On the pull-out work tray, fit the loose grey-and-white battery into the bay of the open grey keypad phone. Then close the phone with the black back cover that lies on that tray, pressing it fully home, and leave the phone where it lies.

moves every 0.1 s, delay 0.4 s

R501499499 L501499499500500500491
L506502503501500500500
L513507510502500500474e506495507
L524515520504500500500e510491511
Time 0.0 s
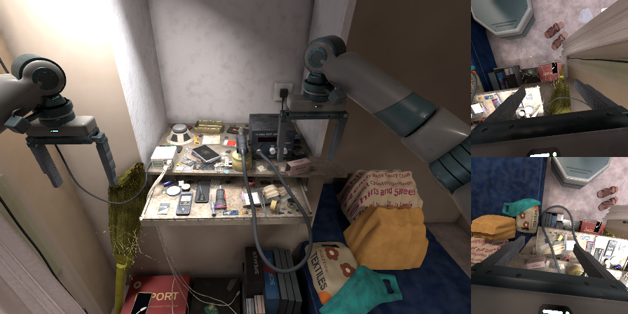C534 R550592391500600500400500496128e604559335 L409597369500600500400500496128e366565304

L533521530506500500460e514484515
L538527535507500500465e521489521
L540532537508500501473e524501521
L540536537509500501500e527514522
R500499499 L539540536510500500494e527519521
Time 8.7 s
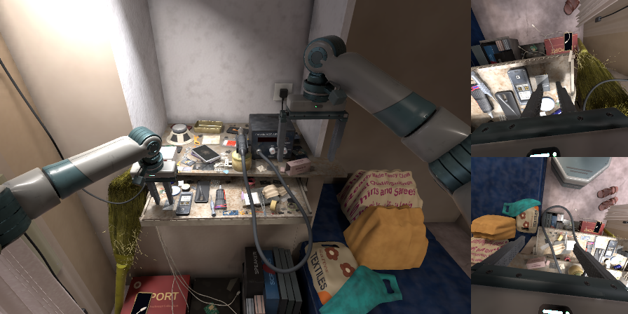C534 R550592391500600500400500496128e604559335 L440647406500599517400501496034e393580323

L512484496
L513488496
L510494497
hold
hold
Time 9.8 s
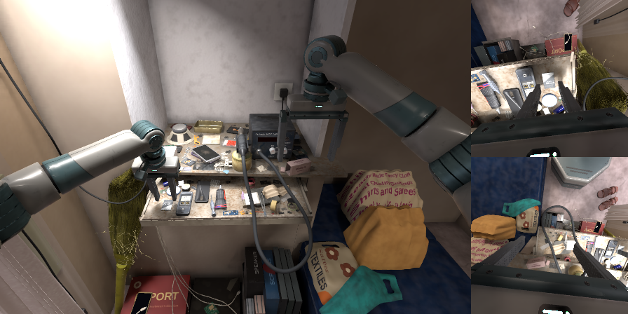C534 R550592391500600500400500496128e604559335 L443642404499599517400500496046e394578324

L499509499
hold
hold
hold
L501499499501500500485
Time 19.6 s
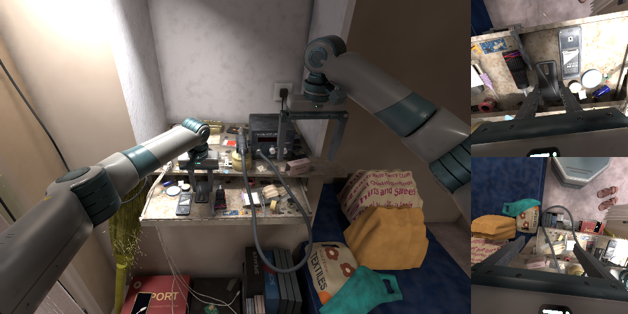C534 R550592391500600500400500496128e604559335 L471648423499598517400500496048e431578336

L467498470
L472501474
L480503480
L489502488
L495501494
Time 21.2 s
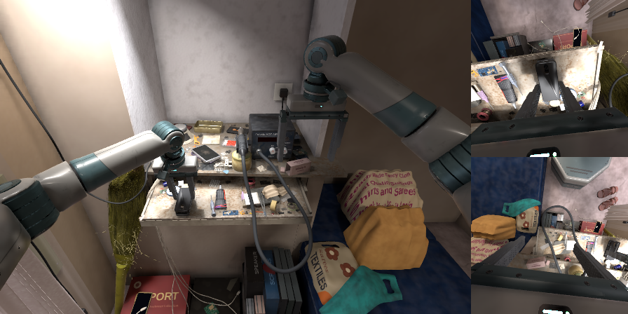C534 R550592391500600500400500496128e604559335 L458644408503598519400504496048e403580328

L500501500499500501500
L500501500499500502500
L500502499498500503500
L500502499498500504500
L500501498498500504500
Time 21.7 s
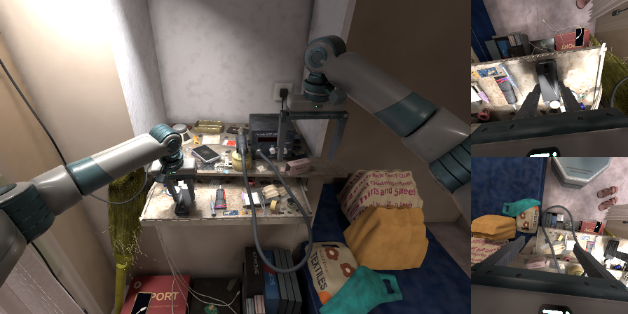C534 R550592391500600500400500496128e604559335 L458645408505598520400506496048e402581327

hold
hold
hold
hold
L500501500
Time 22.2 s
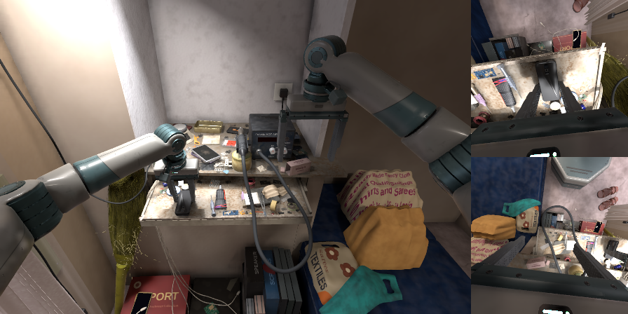C534 R550592391500600500400500496128e604559335 L458646408501599517400501496048e405581328

L500503500499500500500
L500504500
L500504499
L500505499
L499506499
hold
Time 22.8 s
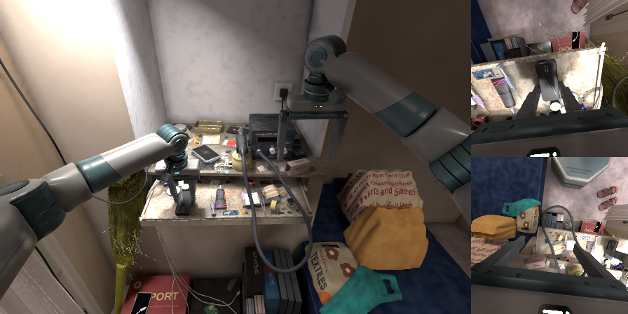C534 R550592391500600500400500496128e604559335 L458647408500599516400500496048e406581329

L500499499
hold
hold
hold
hold
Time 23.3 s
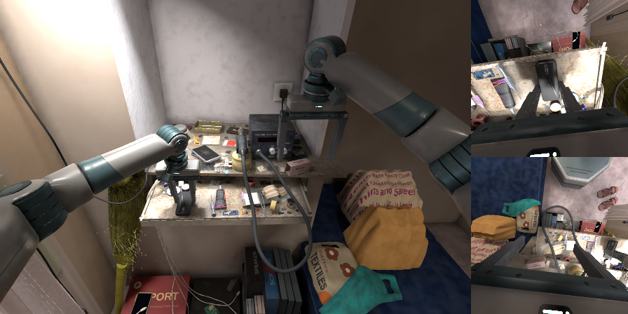C534 R550592391500600500400500496128e604559336 L458648409500599516400501496048e407581329

hold
L499500499500500500515
L499500498500500500510
hold
hold
hold
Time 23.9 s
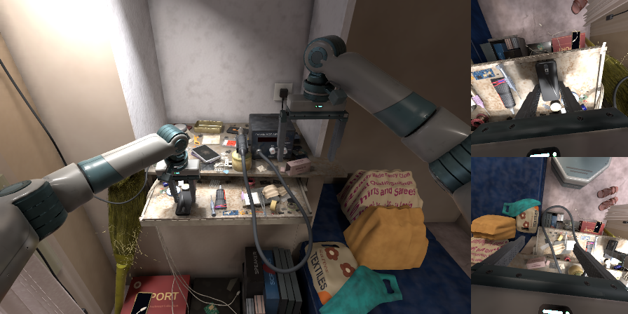C534 R550592391500600500400500496128e604559335 L458647408500599516400500496048e407581329

hold
L500497500
L500488499
L501475498500500500506
L501460490
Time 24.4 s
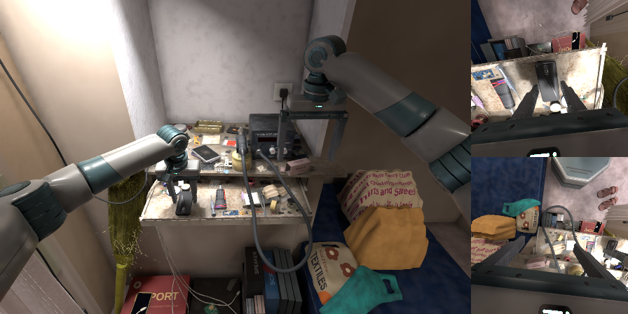C534 R550592391500600500400500496128e604559335 L458648408500599516400500496058e407581329

L501449482500500500510
L501446471
L501449465e480479495
L500460466e481483494
L500470472
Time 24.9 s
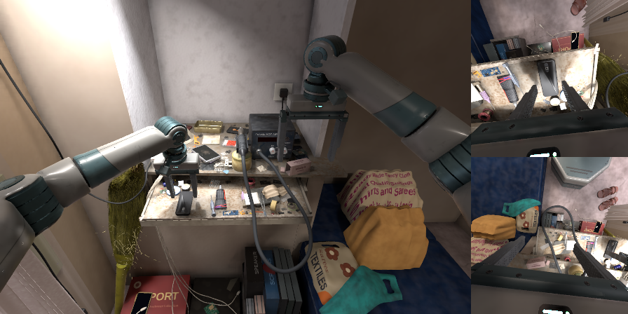C534 R550592391500600500400500496128e604559335 L458639406500599516400500496069e406578329

L500483482
L501491491499500500505
hold
hold
L500499499500500500497
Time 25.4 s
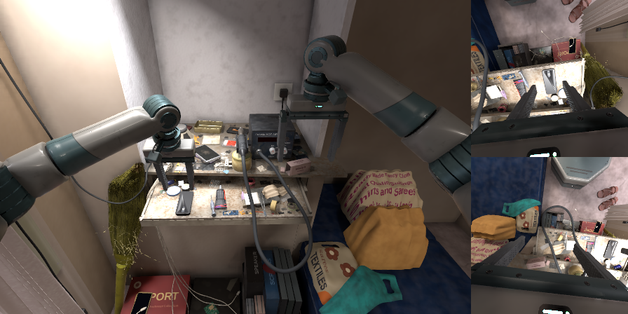C534 R550592391500600500400500496128e604559335 L459621394500599517400500496068e397570327

hold
hold
hold
hold
hold
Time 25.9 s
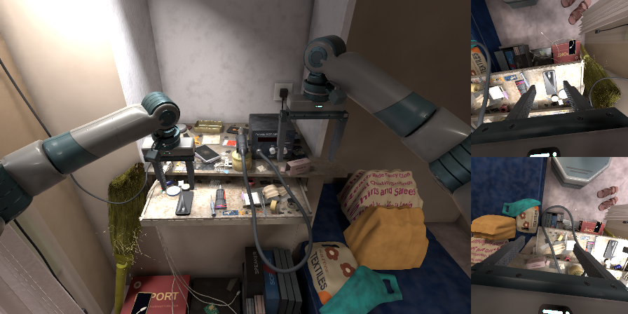C534 R550592391500600500400500496128e604559335 L459620393500599516400500496070e396569327

hold
hold
hold
hold
hold
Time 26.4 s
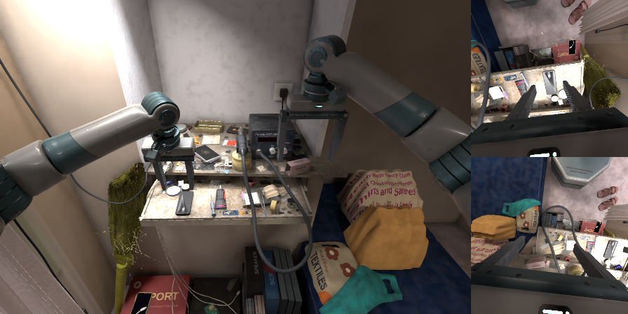C534 R550592391500600500400500496128e604559335 L459620393500599516400500496070e396569327

hold
hold
hold
hold
hold
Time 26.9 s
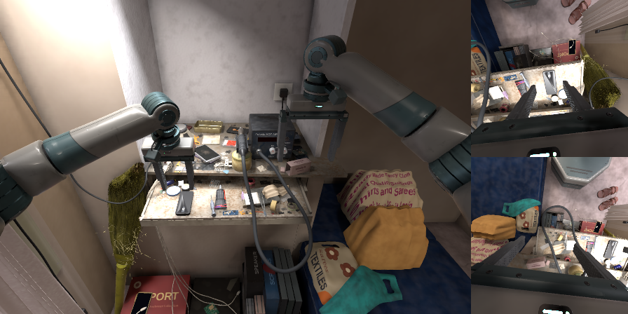C534 R550592391500600500400500496128e604559335 L459620393500599516400500496070e396569327

done
